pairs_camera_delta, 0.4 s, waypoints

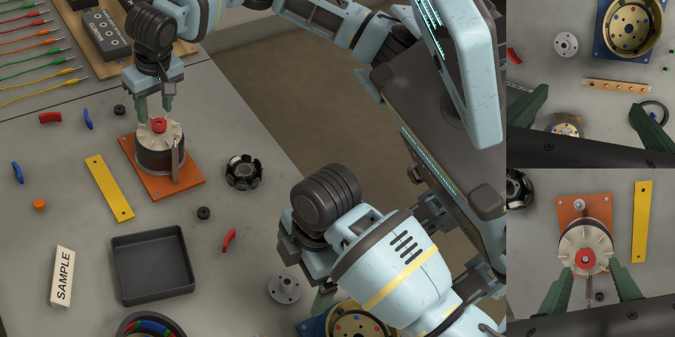R -201 -118 1208, -10 63 77, -77 44 -46, 49. L 74 169 929, -10 64 77, 40 73 -55, 110. Base. Camera 1029, 9 -64 -76

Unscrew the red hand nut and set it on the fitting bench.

R: position x=+4 y=+20 z=+29 rotation rx=-2.9 ry=+20.0 rz=+23.2 | L: position x=+0 y=+0 z=+0 rotation rx=-0.1 ry=+0.4 rz=-0.3 | base forward=-1 left=+0 turn_left=+0.0
